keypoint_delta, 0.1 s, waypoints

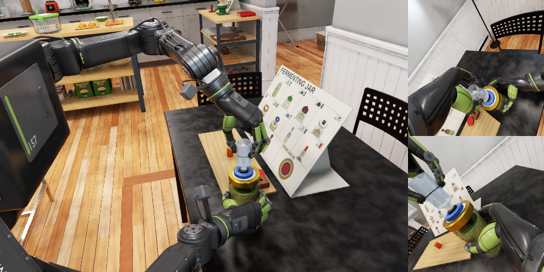R 68 519 588, 8 27 96, 100 0 -8, 69, tips 15 5 125, 21 89 126, 4 90 126, -13 91 122, -28 87 109. L 67 380 588, 0 100 -1, -92 0 39, 27, tips 15 -25 124, 24 -67 125, 6 -68 125, -11 -43 56, -22 -42 51. Base. Camera 610, -3 50 87, 100 7 0

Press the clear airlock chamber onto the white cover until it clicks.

R500500499515500500486500502t499528497i499487500m499491499r500497500l500501500 L500504500515500495487500508t503470489i498515495m499516494r500500500l500500500 B500499500
